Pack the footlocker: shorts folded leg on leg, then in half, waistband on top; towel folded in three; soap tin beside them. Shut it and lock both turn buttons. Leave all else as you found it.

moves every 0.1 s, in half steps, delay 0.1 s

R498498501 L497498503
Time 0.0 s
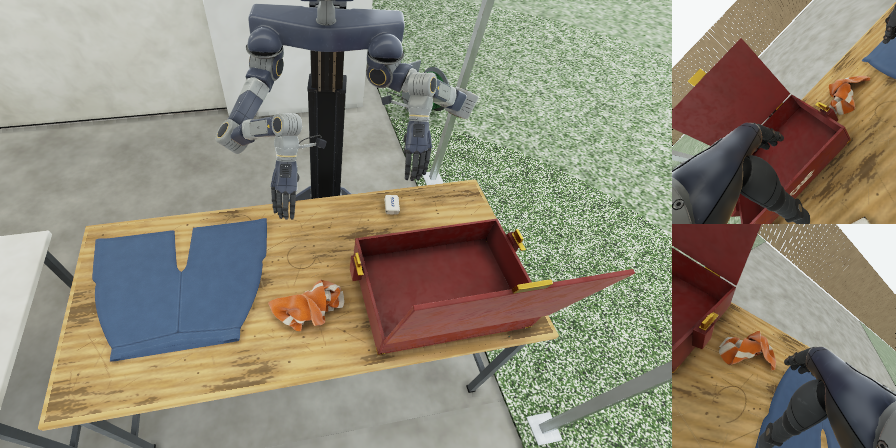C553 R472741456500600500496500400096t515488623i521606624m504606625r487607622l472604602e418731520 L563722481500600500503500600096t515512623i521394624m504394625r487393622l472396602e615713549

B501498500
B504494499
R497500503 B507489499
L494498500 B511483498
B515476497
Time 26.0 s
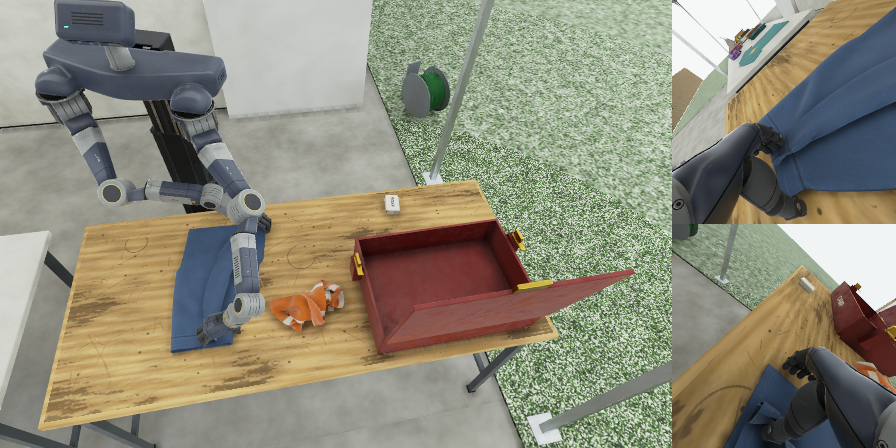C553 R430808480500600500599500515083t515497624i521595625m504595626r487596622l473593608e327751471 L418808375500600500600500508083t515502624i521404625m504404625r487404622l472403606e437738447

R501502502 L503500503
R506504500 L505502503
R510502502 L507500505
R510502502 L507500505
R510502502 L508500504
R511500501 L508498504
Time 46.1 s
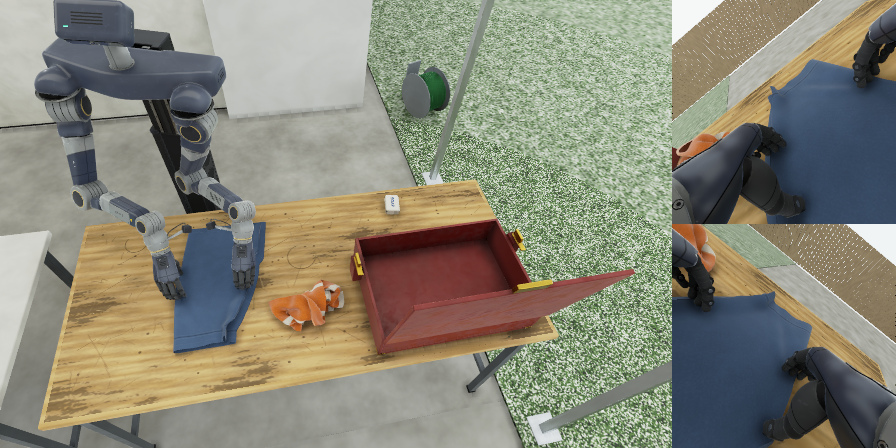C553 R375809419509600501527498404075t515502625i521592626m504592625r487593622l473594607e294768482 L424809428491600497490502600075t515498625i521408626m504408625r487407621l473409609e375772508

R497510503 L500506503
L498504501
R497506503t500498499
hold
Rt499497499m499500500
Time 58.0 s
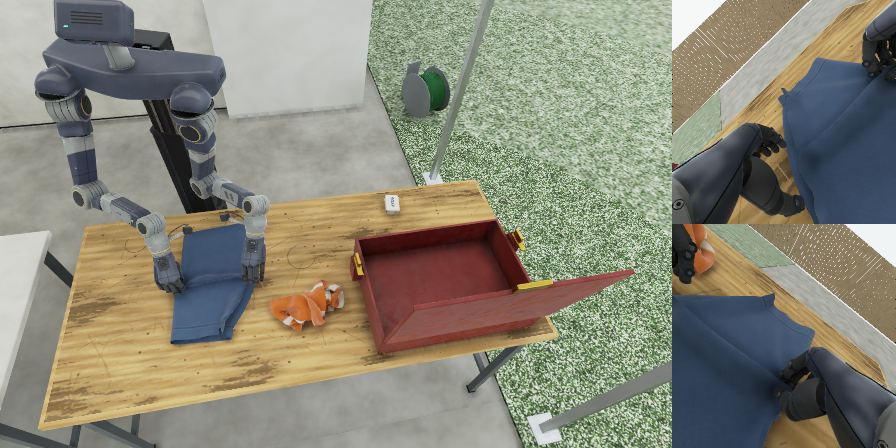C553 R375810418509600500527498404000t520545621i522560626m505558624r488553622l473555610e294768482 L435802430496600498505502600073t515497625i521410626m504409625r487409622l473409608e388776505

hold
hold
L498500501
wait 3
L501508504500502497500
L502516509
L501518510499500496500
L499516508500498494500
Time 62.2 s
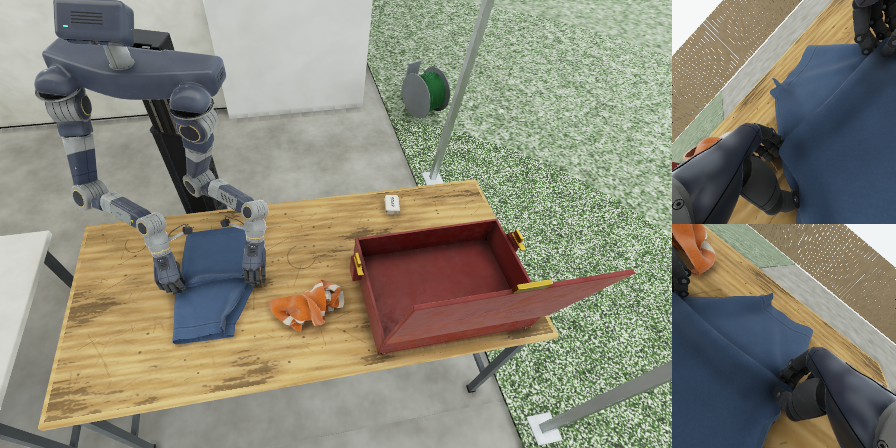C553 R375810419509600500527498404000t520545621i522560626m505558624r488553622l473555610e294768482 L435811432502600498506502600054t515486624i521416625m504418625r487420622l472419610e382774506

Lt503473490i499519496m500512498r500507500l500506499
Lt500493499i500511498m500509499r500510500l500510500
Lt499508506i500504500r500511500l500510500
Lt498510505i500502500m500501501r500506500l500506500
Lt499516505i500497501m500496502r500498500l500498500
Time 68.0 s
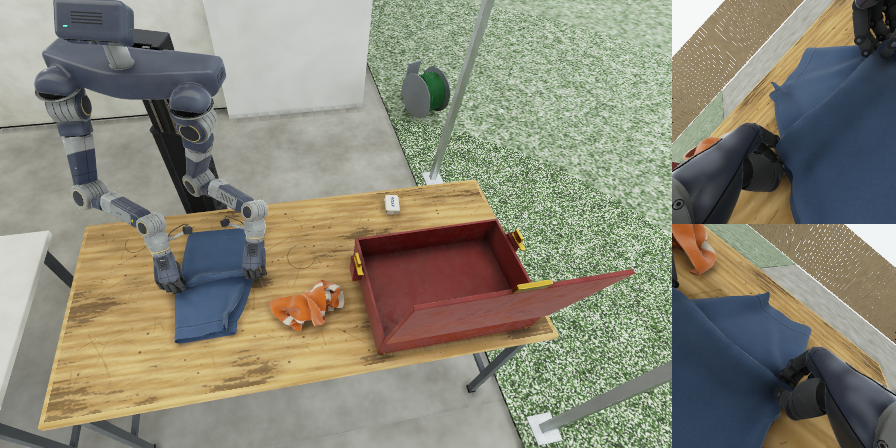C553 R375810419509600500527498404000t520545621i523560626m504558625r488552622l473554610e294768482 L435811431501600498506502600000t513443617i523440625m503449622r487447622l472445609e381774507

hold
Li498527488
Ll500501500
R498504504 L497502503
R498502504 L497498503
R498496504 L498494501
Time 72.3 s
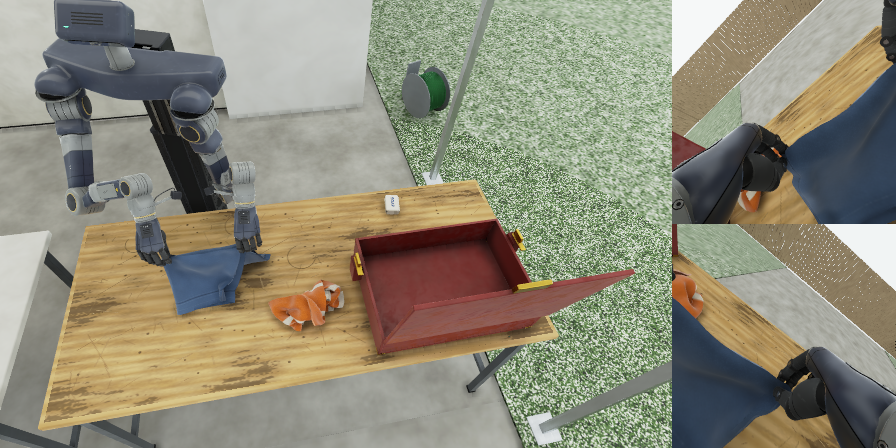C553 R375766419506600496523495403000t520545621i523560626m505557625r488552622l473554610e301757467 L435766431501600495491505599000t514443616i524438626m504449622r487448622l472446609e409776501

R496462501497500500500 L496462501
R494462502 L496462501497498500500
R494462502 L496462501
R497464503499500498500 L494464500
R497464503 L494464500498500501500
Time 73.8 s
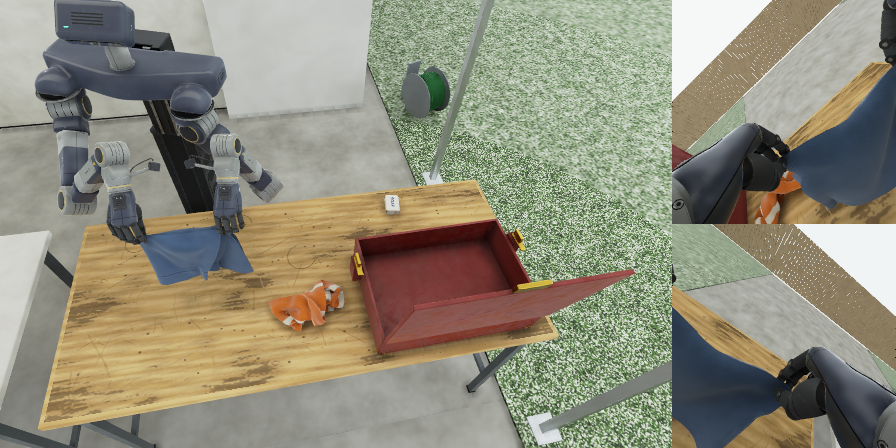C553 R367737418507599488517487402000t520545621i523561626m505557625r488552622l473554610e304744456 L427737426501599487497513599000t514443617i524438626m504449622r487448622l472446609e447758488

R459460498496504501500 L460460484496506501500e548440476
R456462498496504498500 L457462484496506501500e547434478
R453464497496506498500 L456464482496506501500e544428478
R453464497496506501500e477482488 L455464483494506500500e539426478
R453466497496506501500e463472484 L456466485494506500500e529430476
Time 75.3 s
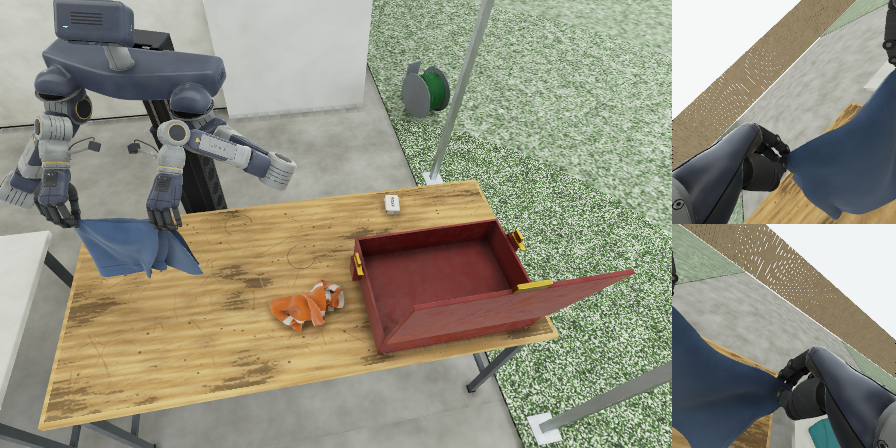C553 R332714414506597478501478402000t520545621i523561626m505557625r488552622l473554610e275725449 L392714411497598478512522597000t514443617i524438626m504449622r487448622l472446609e462713462

R455482499498506501500e464486507 L456484488497506500500
R456482498497506500500e457482510 L456484488497506500500
R455484499499504498500e450478516 L454484489498504501500
R453484500499504498500e450476518 L454484489498504501500
R452486499497506500500e446474522 L454484489497506500500
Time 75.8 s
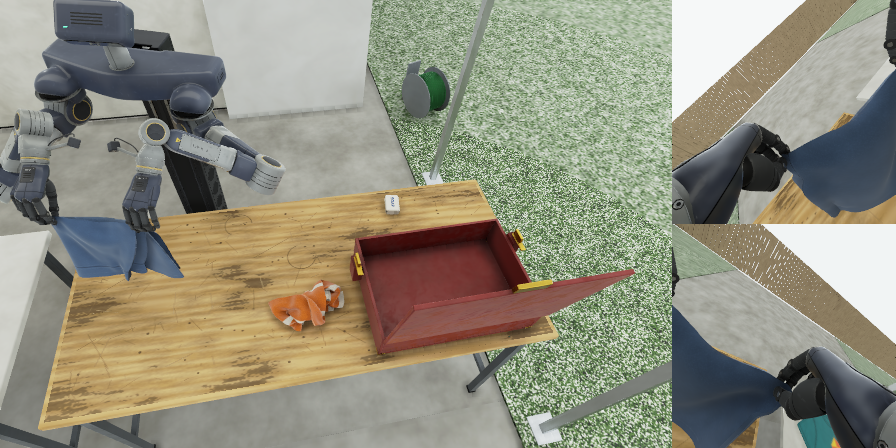C553 R321710413504597477498477403000t520545621i523561626m505558625r488552622l473554610e264721452 L381710408496597477516523596000t514443617i524438626m504449622r487448622l472446609e455706451

R453488497498506501500e448478523 L453486490497506500500
R455488499498506501500e448480525 L451488489498506501500
R455490499e448478531 L451490489498504501500
R452492499497504500500e446480538 L451492489497504500500
R450492500499506498500e451480538 L451494489497506500500
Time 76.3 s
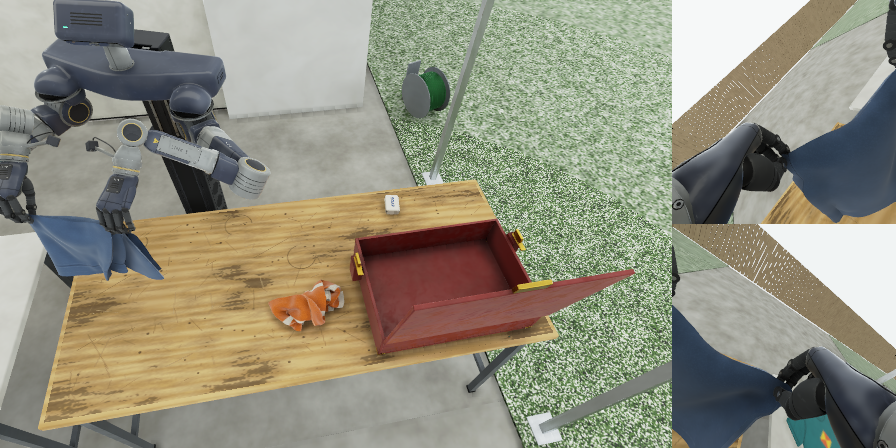C553 R307707411503597475493475403000t520545621i523561626m505558625r488552622l473554610e249714459 L367707403495597476521525595000t514443617i524438626m504449622r487448622l472446609e446700442

R455494499499506498500e456484537 L455496491498506501500
R473496499e475490523 L473496496
R491498502 L493496501498500501500
hold
hold
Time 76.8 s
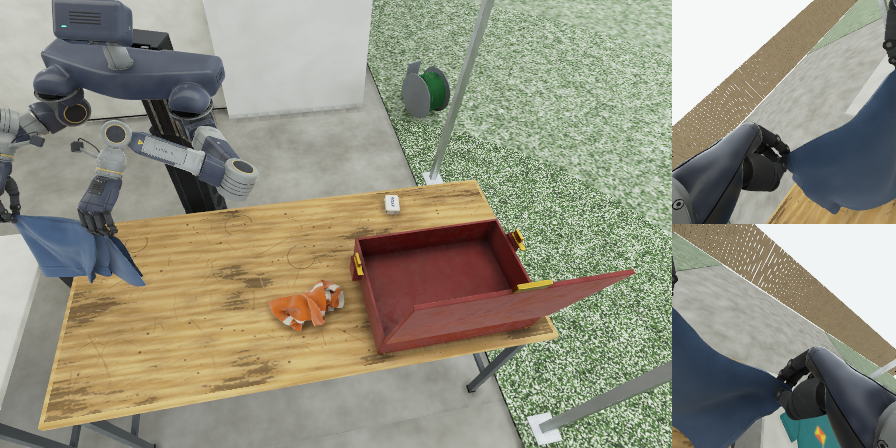C553 R299706411503597474490474404000t520545621i523561626m505558625r488552622l473554610e240711466 L359706401494597475524526594000t514443617i524438626m504449622r487448622l472446609e440698438

hold
L500498503
hold
hold
L501498504
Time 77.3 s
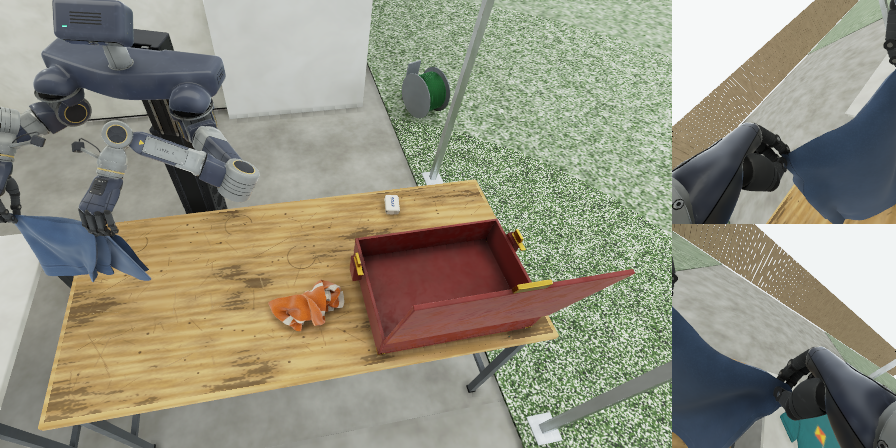C553 R299706411503597474490474404000t520545621i523561626m505558625r488552622l473554610e240711466 L359706401494597475524526594000t514443617i524438626m504449622r487448622l472446609e440698438

hold
hold
hold
hold
hold
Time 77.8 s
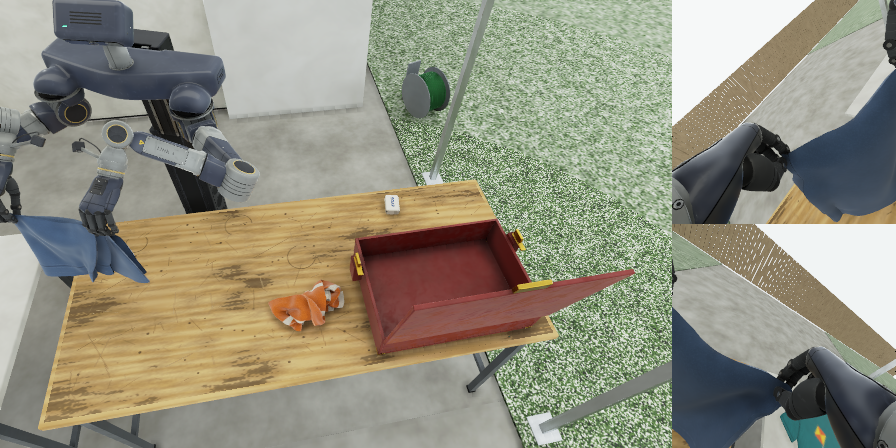C553 R299706411503597474490474404000t520545621i523561626m505558625r488552622l473554610e240711466 L359706401494597475524526594000t514443617i524438626m504449622r487448622l472446609e440698438

hold
hold
hold
hold
hold
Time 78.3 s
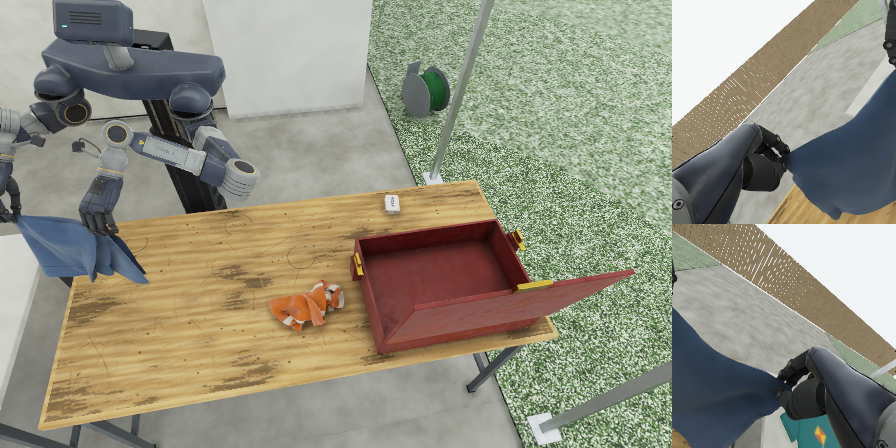C553 R299706411503597474490474404000t520545621i523561626m505558625r488552622l473554610e240711466 L359706401494597475524526594000t514443617i524438626m504449622r487448622l472446609e440698438

hold
hold
hold
hold
hold
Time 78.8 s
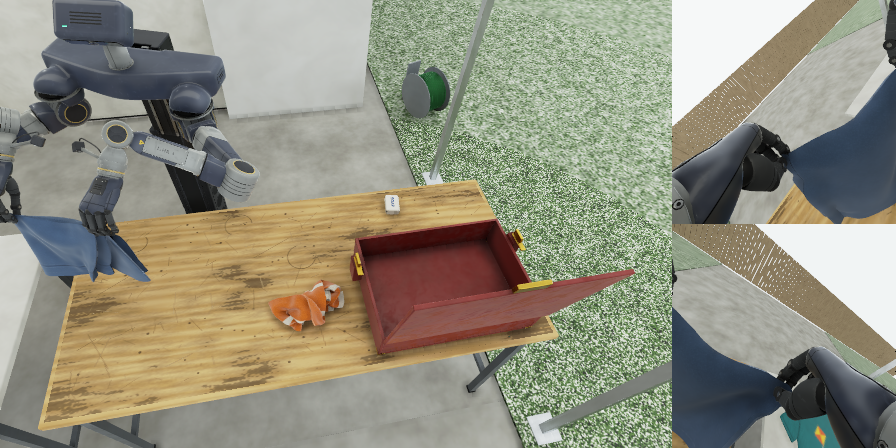C553 R299706411503597474490474404000t520545621i523561626m505558625r488552622l473554610e240711466 L359706401494597475524526594000t514443617i524438626m504449622r487448622l472446609e440698438

hold
hold
hold
hold
hold
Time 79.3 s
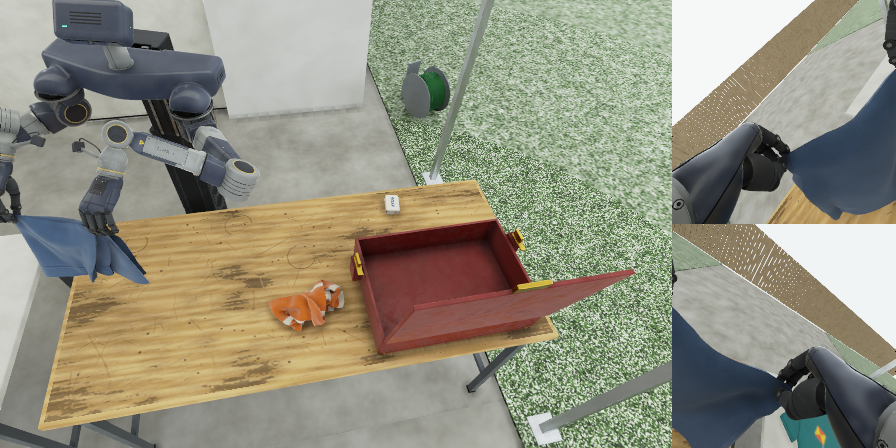C553 R299706411503597474490474404000t520545621i523561626m505558625r488552622l473554610e240711466 L359706401494597475524526594000t514443617i524438626m504449622r487448622l472446609e440698438

hold
hold
hold
hold
R501490502e496486501 L501490502
R500482500e494474502 L500482500
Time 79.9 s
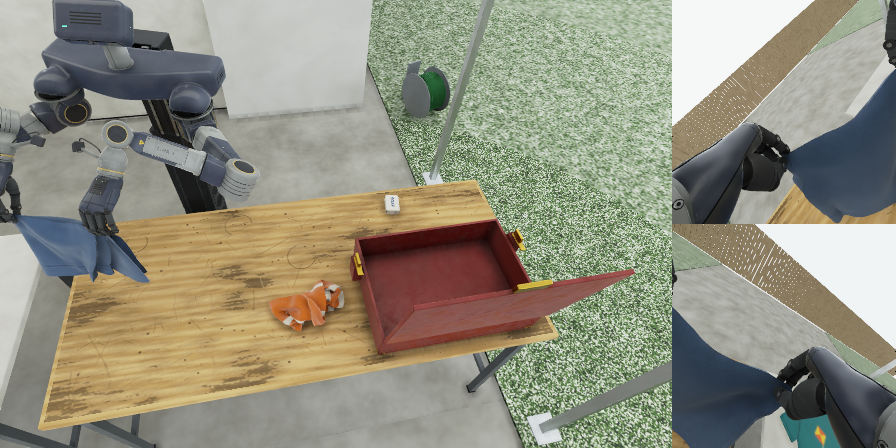C553 R299706411503597474490474404000t520545621i523561626m505558625r488552622l473554610e240711466 L359706401494597475524526594000t514443617i524438626m504449622r487448622l472446609e440698438

R499478498e493472504 L500478500
R500478500e493474504 L500478500
R500478500e497470503 L502478499
R499480498e495474504 L500480500
R500486500 L500488500
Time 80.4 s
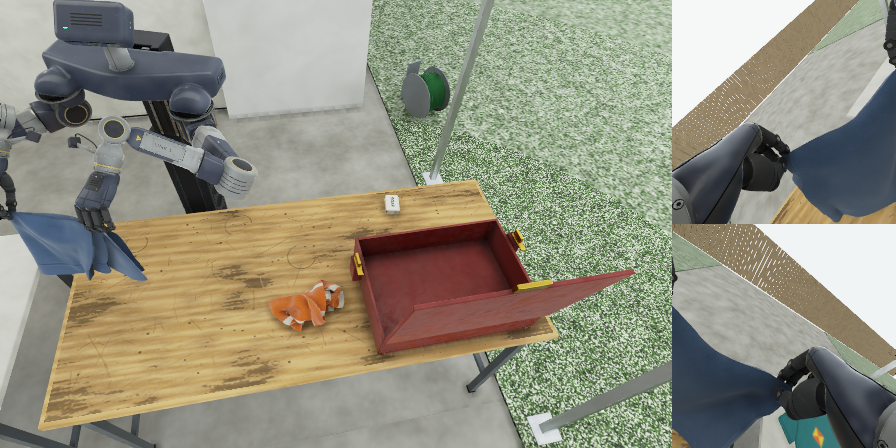C553 R299702410503597474490474404000t520545621i523561626m505558625r488552622l473554610e239703467 L359701400494597475523526594000t514443617i524438626m504449622r487448622l472446609e439695437

hold
hold
hold
hold
hold
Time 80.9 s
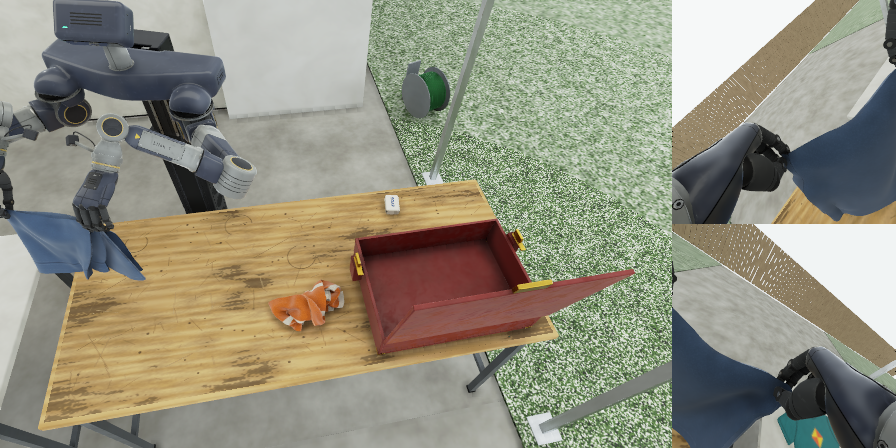C553 R299700410503597474490474404000t520545621i523561626m505558625r488552622l473554610e238701468 L359700400494597475524526594000t514443617i524438626m504449622r487448622l472446609e438694437

R501498504
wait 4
B500503501
B500507502
B499513504
B499518505
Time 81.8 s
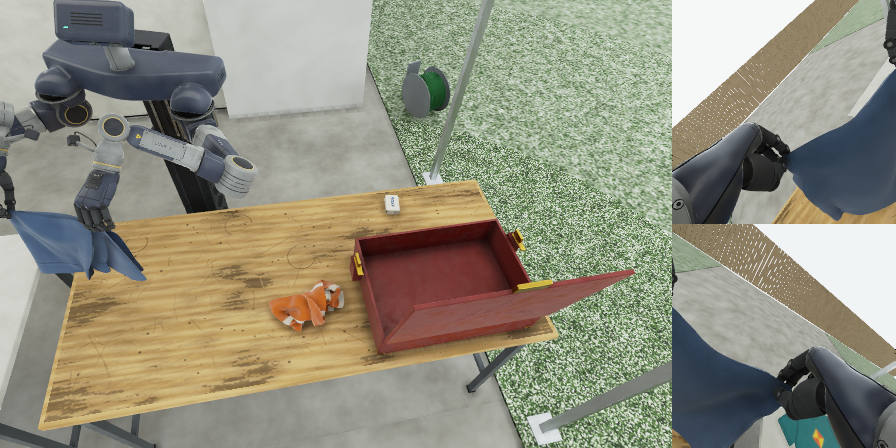C553 R301700409503596474490474404000t520545621i523561626m505558625r488552622l473554610e240701467 L361700400494597475523526594000t514443617i524438626m504449622r487448622l472446609e440694437

L508498504 B499524507
B498528509
B498533510
B498537511
B497542512
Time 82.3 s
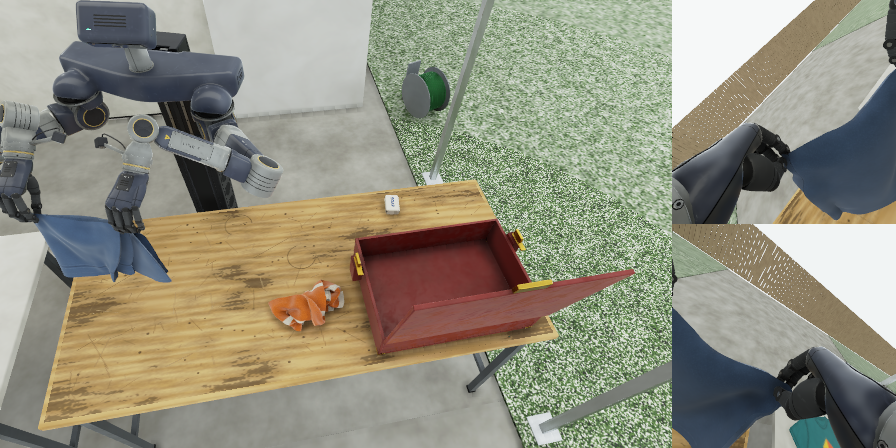C553 R320700407504596474493474404000t520545621i523561626m505558625r488552622l473554610e255701463 L380700399495597475520526594000t514443617i524438626m504449622r487448622l472446609e456694439

B496546514
B497550515
B497553517
B496557518
B496560518
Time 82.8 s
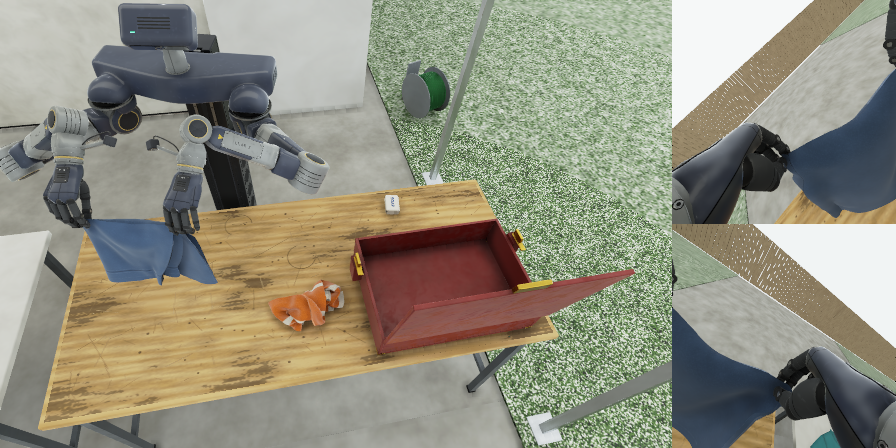C553 R354700403505597474499474403000t520545621i523561626m505558625r488552622l473554610e285701455 L415700399496597474515526595000t514443617i524438626m504449622r487448622l472446609e487694442

B496562518
Ri496473488 B495565520
B495567521
B495568521
B495569521
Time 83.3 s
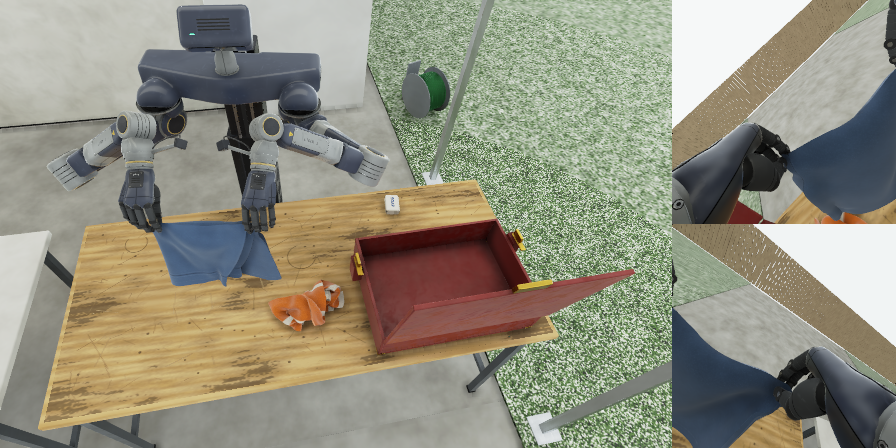C553 R399700401507597475506474404000t520545621i523561626m505557625r488552622l473554610e325701448 L460700402498597474508526596000t514443617i524438626m504449622r487448622l472446609e528694450

Rr500499500l500499500 B495571521
B495571521
B495571522
B495571522
B495570521
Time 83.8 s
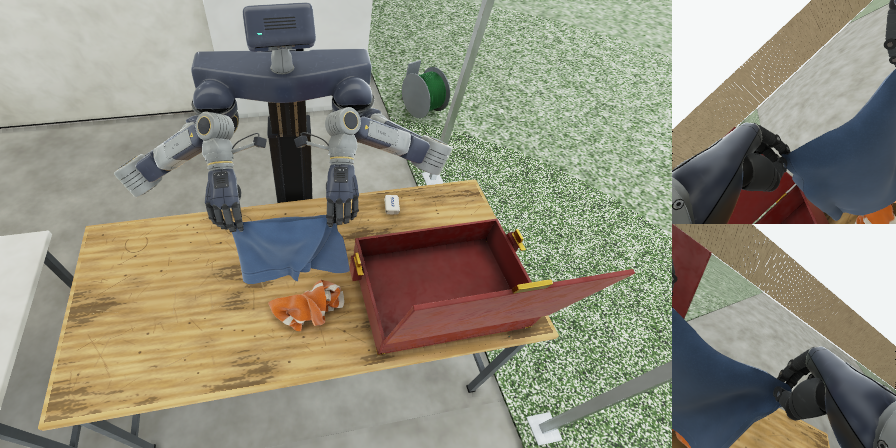C553 R449700403509597475514474404000t520545621i523561626m505557625r488551622l473553610e371701444 L509700408500597474500526597000t514443617i524438626m504449622r487448622l472446609e572694462

B495568521
B495567521
B495566520
Rt501533480 B496563519
B496560518
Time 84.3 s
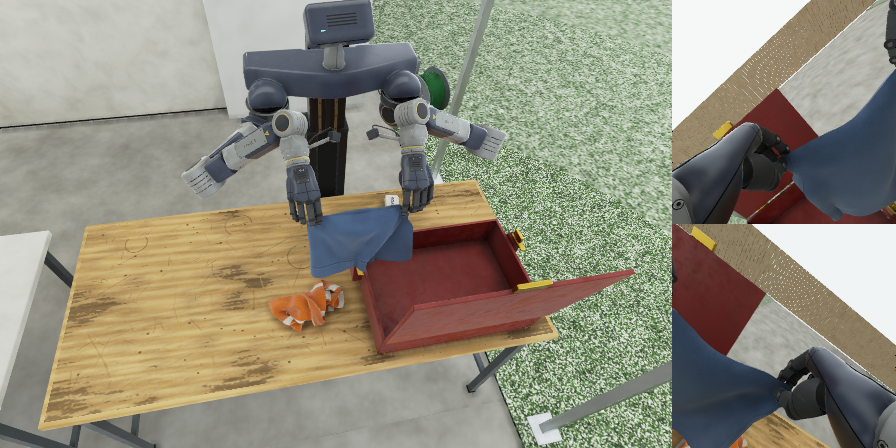C553 R496700408511597476521474406000t520545621i523561626m505557625r488551622l473553610e415701443 L555700419502597474492526596000t514443617i524438626m504449622r487448622l472446609e614694478

B496557517
B496555516
Ri497472487 B497551516
B497547515
B497543513
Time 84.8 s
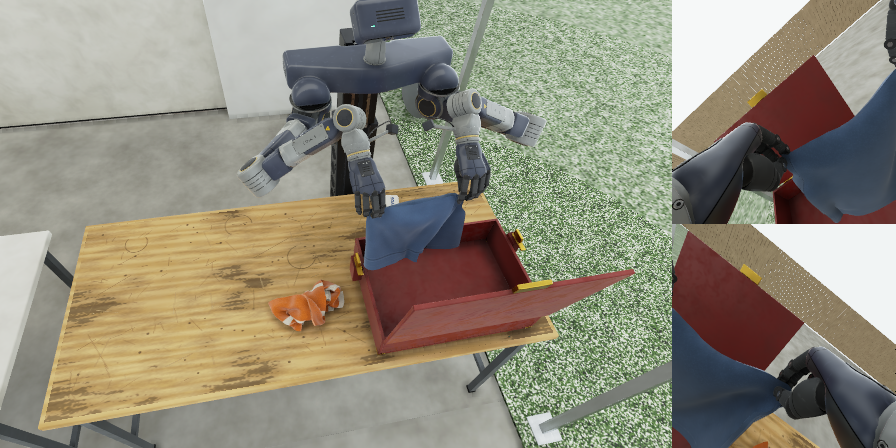C553 R533700416512597477527474407000t520546622i522561626m505557625r488551622l473553610e452701445 L592700430504597474486526596000t514443617i524438626m504449622r487448622l472446609e648694493

B498539511
B498534510
B498529509
B498524508
B499519506
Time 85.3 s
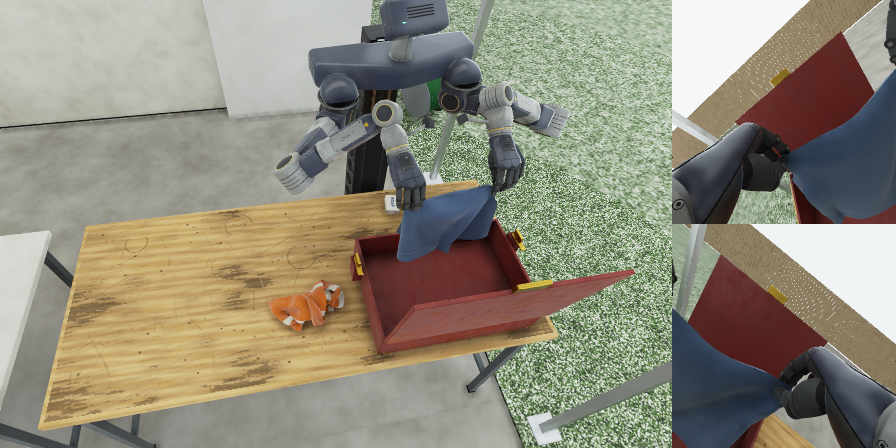C553 R557700422513597477531474408000t519546622i521561626m505557625r488551622l473553610e475701448 L615700438505597474482526595000t514443617i524438626m504449622r487448622l472446609e670694504

B500514504
B500509502
hold
hold
hold
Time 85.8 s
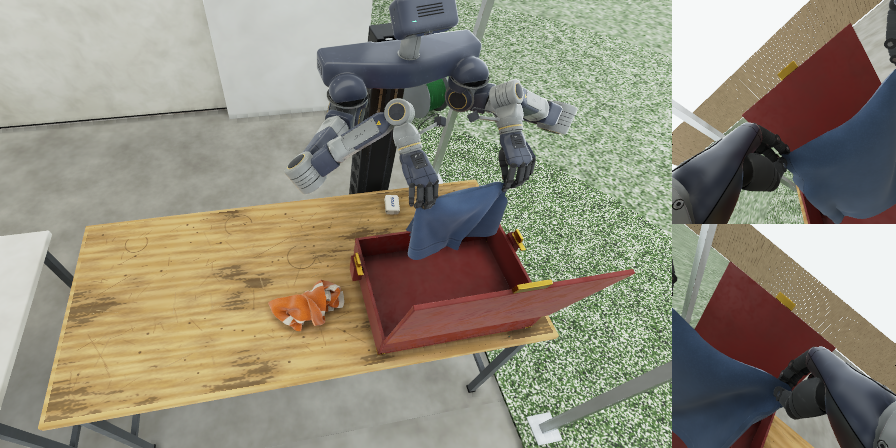C553 R564700423513597478532474409000t519546622i521561626m505557625r488551622l473553610e483701449 L622700440505597475481526595000t514443617i524438626m504449622r487448622l472446609e677694508

hold
hold
hold
hold
hold
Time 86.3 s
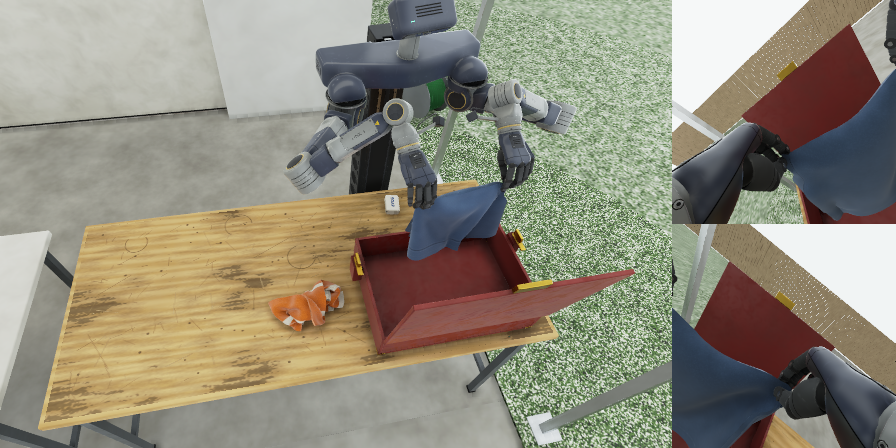C553 R563700423514597478532474409000t519546622i521561626m505557625r488551622l473553610e483701449 L621700440505597475481526595000t514443617i524438626m504449622r487448622l472446609e677694508

hold
hold
hold
hold
hold
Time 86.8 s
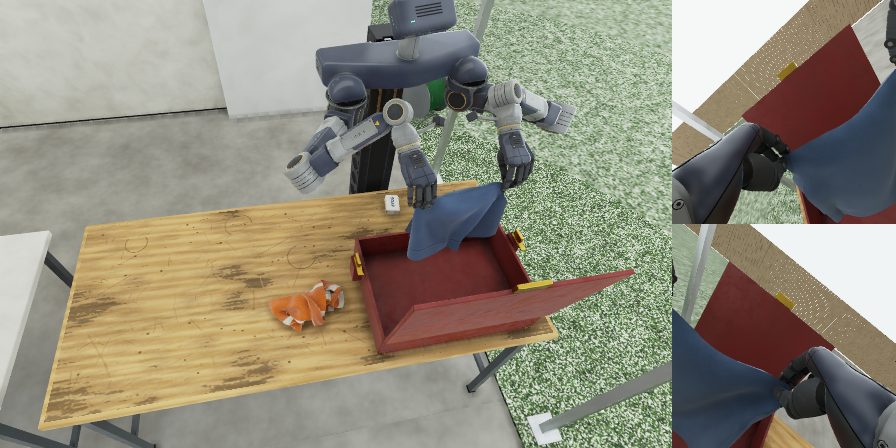C553 R563700423514597478532474409000t519546622i521561626m505557625r488551622l473553610e483701449 L621700440505597475481526595000t514443617i524438626m504449622r487448622l472446609e677694508

hold
hold
hold
hold
hold
R515500487497502500500 L517500483497502500500
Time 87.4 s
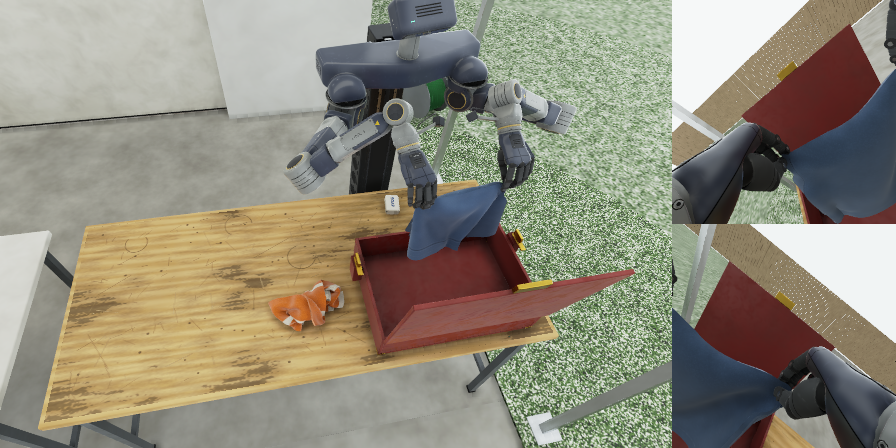C553 R563700423514597478532474409000t519546622i521561626m505557625r488551622l473553610e483701449 L621700440505597475481526595000t514443617i524438626m504449622r487448622l472446609e677694508

R529502473496504498500 L533500464
R535504468496504498500 L540504458496504498500
R535506468494504500500 L539506459494504500500
R532506470494504500500 L536506462494504500500
R529506473495502497500 L533506464494504500500e506518508
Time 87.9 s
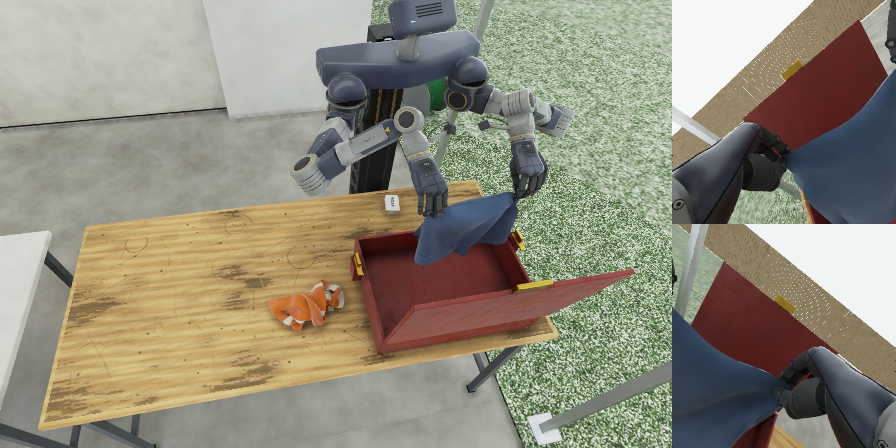C553 R569701417514596475529472409000t519546622i521561626m505557625r488551622l473553610e489701447 L628701432505596472484528595000t514443617i524438626m504449622r487448622l472446609e678699509

R525508474495502497500 L529508466494504500500e504516507
R524510472494504500500 L527510467493502498500e502516506
R522512474494504500500 L524512467493502498500
R522514476495504497500 L524512467494504500500
R519514476495504497500 L521514469494504500500
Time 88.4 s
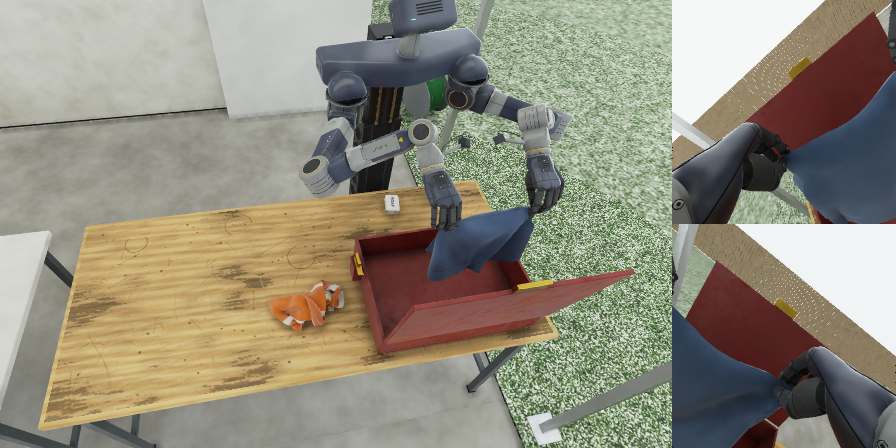C553 R577704407514594470526467409000t519546621i521561626m505557625r488551622l473553610e494701445 L637704420505594467487533593000t514443617i524438626m504449622r487448622l472446609e679704511

R516514476496504498500 L518512472494504500500
R513514478496504498500 L515514471494504500500
R512514480494504500500 L512514471494504500500
R509516479494504500500 L509516474494502500500
R507520481493502498500 L508518475494502500500
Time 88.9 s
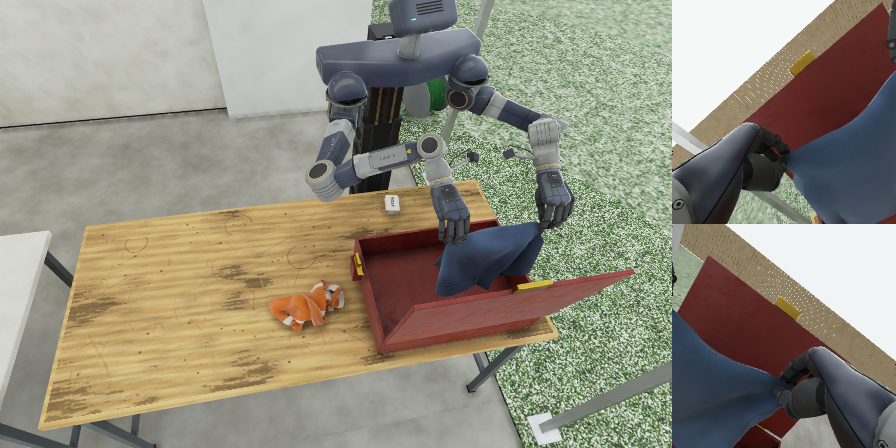C553 R582709400514593465522463410000t519546621i521561626m505557625r488551622l473553610e498704445 L642709411504593463491537592000t514443617i524438626m504449622r487448622l472446609e678709511

R506522482e500512500 L508522475
R506524482496502498500e500510500 L508526478494502500500t506479486e497516497
R504526483496504498500 L506528479494502500500
R504528486494502500500 L507526481494502500500
R504530489494502500500 L504528483494502500500m501506497
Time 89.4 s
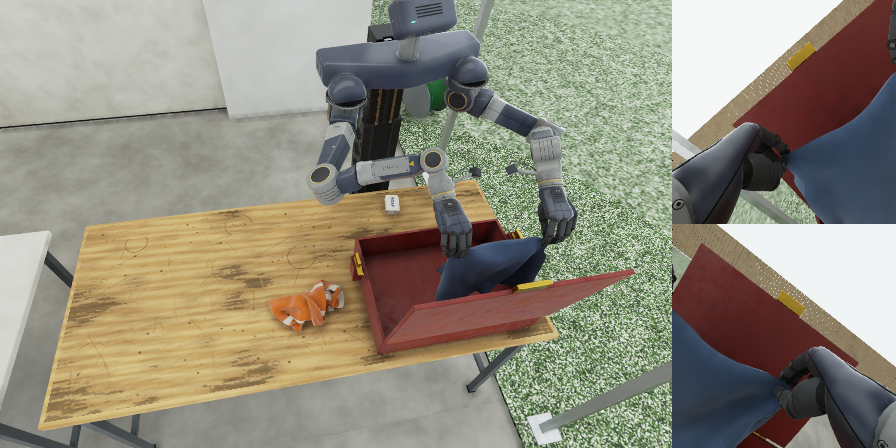C553 R584715394514591462520460411000t519546621i521561626m505558625r488551622l473553610e498708445 L645715404503591459493541591000t514443617i524438626m504449622r487448622l472446609e677714510

R502530487496502498500 L501530486494502500500r500501500
R502530490495500497500 L501530489494502500500
R499530493493500498500 L501530492494500500500
R499530496e495516504 L502528496494500500500
R499530496496500498500e495516504 L500530497494500500500
